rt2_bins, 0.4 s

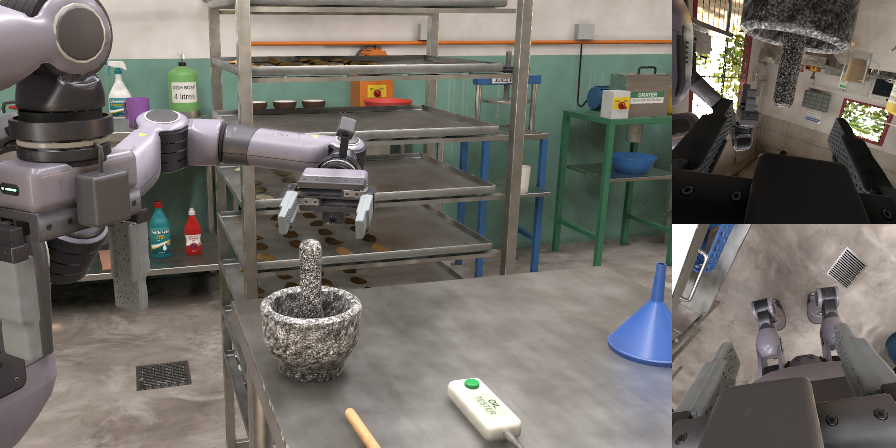R 340 25 221, 0 0 -100, 0 -100 0, 94. L 279 488 176, 33 -91 -26, 94 34 -1, 94. Camera 765 -331 436, -48 84 -26, 87 49 0

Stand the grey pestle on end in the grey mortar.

0 128 128 128 128 128 128 0 127 130 129 128 128 128 0
